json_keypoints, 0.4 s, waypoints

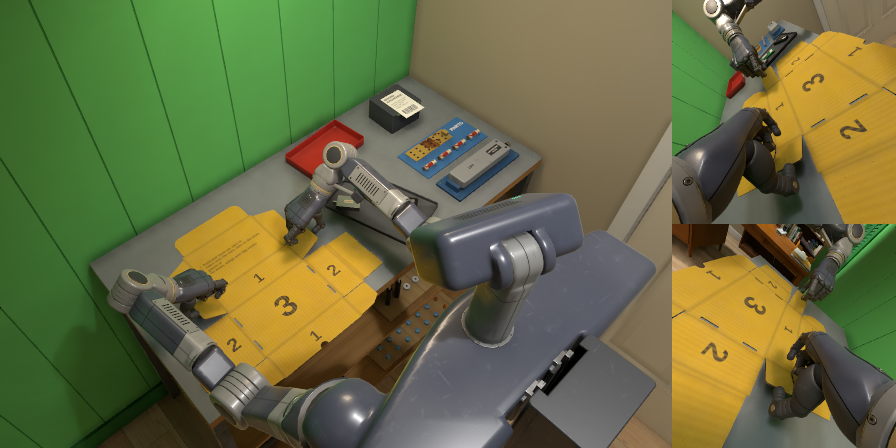R 594 -124 38, 1 9 -100, 4 100 9, 29, tips 17 16 107, 16 77 108, 6 44 74, -10 41 66, -22 39 60. L 592 170 38, 1 -9 -100, -4 99 -9, 30, tips 16 -15 107, 16 -77 107, 6 -44 74, -10 -40 66, -22 -39 60. Base. Camera -107 391 1147, 48 -42 -77, -67 -74 -1
{"right": {"points": [593.7, -134.5, 157.4, 593.5, -148.2, 35.7, 595.2, -99.1, 40.1], "thumb": [16.6, 16.2, 106.7], "index": [15.9, 77.4, 107.8], "middle": [6.3, 43.6, 73.8], "ring": [-9.6, 40.6, 65.9], "little": [-21.5, 39.1, 59.6]}, "left": {"points": [591.2, 181.4, 157.5, 591.0, 195.1, 35.6, 593.3, 145.3, 40.3], "thumb": [16.3, -15.3, 107.1], "index": [16.0, -77.1, 107.3], "middle": [6.3, -43.5, 74.4], "ring": [-10.0, -40.1, 66.2], "little": [-21.6, -39.1, 59.7]}, "base": [0.0, 0.0, 0.000]}

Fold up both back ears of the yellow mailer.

{"right": {"points": [592.5, -118.2, 175.0, 592.8, -111.5, 53.2, 594.0, -69.0, 63.4], "thumb": [14.8, 20.2, 104.1], "index": [15.8, 77.4, 107.7], "middle": [5.8, 43.6, 74.1], "ring": [-10.1, 40.6, 66.0], "little": [-20.9, 39.1, 59.7]}, "left": {"points": [591.9, 166.2, 175.8, 591.6, 158.9, 54.0, 593.4, 116.2, 64.5], "thumb": [15.3, -20.9, 104.4], "index": [15.9, -77.8, 107.3], "middle": [5.8, -43.5, 74.4], "ring": [-10.4, -40.2, 66.3], "little": [-21.4, -39.1, 59.8]}, "base": [0.0, -0.2, 0.000]}
